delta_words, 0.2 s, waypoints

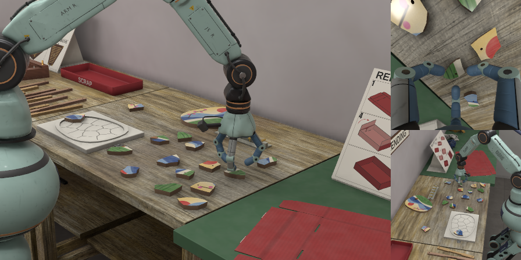R 106 633 1432, -1 100 0, 29 0 96, 45, tips 0 -31 132, 27 15 133, -27 15 133. Base. Camera 660, 0 35 94, 100 -1 0

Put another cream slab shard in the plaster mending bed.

R right 2 down 2 near 1 tipaway 0 close 1t500500500i500500500m500500500
